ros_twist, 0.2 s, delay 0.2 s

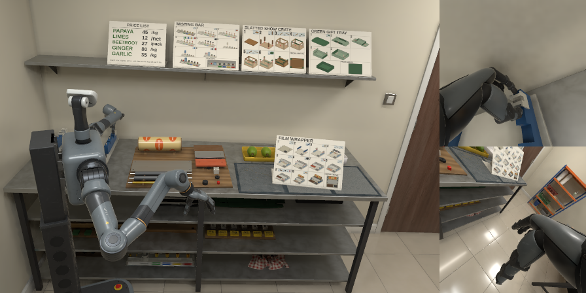R 489 -304 187, 0 0 -100, 100 -1 0, 96, tips 17 -13 122, 29 106 123, 6 107 125, -18 107 121. L 265 927 93, -1 2 -100, -8 -100 -2, 20, tips 17 -21 123, 26 -71 125, 6 -44 75, -13 -40 66. Base. Camera 38 -1515 1131, 37 82 -43, 92 -38 6

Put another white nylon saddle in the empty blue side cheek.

right_twist: {linear: {x: 0.000, y: 0.000, z: 0.000}, angular: {x: 0.00, y: 0.00, z: 0.00}}
right_gripper: {position: 0.096}
right_thumb: {thumb_x: 0.000, thumb_y: 0.000, thumb_z: 0.000}
right_index: {index_x: 0.000, index_y: 0.000, index_z: 0.000}
right_middle: {middle_x: 0.000, middle_y: 0.000, middle_z: 0.000}
right_ring: {ring_x: 0.000, ring_y: 0.000, ring_z: 0.000}
left_twist: {linear: {x: 0.013, y: -0.020, z: 0.103}, angular: {x: -0.02, y: 0.00, z: 0.00}}
left_gripper: {position: 0.022}
left_thumb: {thumb_x: -0.001, thumb_y: -0.008, thumb_z: 0.003}
left_index: {index_x: 0.000, index_y: 0.000, index_z: 0.000}
left_middle: {middle_x: 0.000, middle_y: 0.000, middle_z: 0.000}
left_ring: {ring_x: 0.000, ring_y: 0.000, ring_z: 0.000}
cmd_vel: {linear: {x: 0.000, y: 0.000}, angular: {z: 0.00}}
